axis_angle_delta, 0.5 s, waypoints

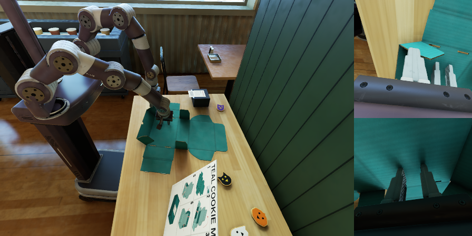R 488 63 799, 0 37 -93, -100 0 0, 30. L 392 129 877, -9 -1 -100, 100 1 -9, 0. Base. Camera 598 -668 1545, -4 72 -69, 100 9 3

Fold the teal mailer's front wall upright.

right position: -0.1 0.0 -1.1; rotation: -0.44 0.88 0.19 0.5; gripper: 3.0
left position: 5.2 0.0 -1.5; rotation: 0.02 -0.98 -0.17 2.4; gripper: 0.0
base: 0.0 0.0 0.0
